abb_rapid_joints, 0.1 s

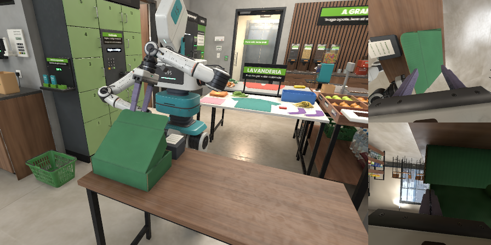R joints 63 28 -112 119 -29 -94 110, 512 -69 121, 99 7 -15, -7 100 6, 3. L joints 96 28 -70 103 85 -100 -11, 488 73 290, 30 -11 -95, 95 11 29, 77. Torso joints 406. Base. Camera 1123 663 558, -81 -46 -36, -50 87 2
T_ROB_R: MoveAbsJ [62.8,28.1,-111.9,118.6,-29.0,-94.0,110.1], vmax, fine, tool0;
T_ROB_R: g_MoveTo 2.6;
T_ROB_L: MoveAbsJ [95.8,28.0,-70.2,102.5,84.7,-99.9,-11.4], vmax, fine, tool0;
T_ROB_L: g_MoveTo 76.6;
Set_torso [406.4];
Set_base [0.0,0.0,0.0];

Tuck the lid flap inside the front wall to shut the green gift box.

T_ROB_R: MoveAbsJ [62.8,28.0,-111.8,118.6,-28.7,-94.1,110.0], vmax, fine, tool0;
T_ROB_R: g_MoveTo 4.2;
T_ROB_L: MoveAbsJ [95.3,26.9,-70.5,101.6,84.4,-99.6,-11.7], vmax, fine, tool0;
Set_base [0.1,0.0,0.0];
